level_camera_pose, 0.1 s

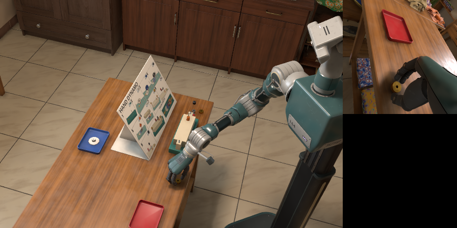R 113 1460 1076, 0 100 1, -83 1 -55, 27, tips 14 25 124, 24 67 125, 7 67 125, -10 43 56, -22 42 51. Base. Camera 1481, 4 70 71, 100 -6 0
R528865519500600501417501445027t500500500i500500500m500500500r500500500l500500500 B500500500

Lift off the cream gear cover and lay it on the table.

R529858524499600502413500450055t501484500i500517500m500516500r500499504l501498505
